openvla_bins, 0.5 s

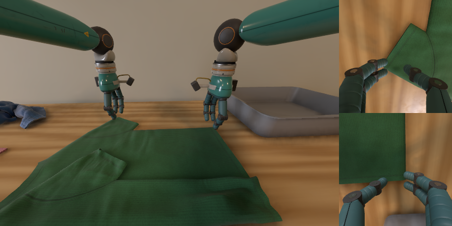R 145 25 397, 0 89 45, -6 -45 89, 32, tips 0 -25 145, 12 24 146, -12 24 147. L -205 -3 458, 0 89 45, 5 45 -89, 31, tips 0 24 145, 12 -23 146, -12 -23 147. Base. Head -3 27. Camera 247, 0 -89 -45

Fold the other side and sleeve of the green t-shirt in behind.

126 143 135 128 128 128 65 128 128 128 128 128 128 128 128 128 123 142 134 128 128 128 63 128 128 128 128 128 128 128 128 128 128 128 128 128 128
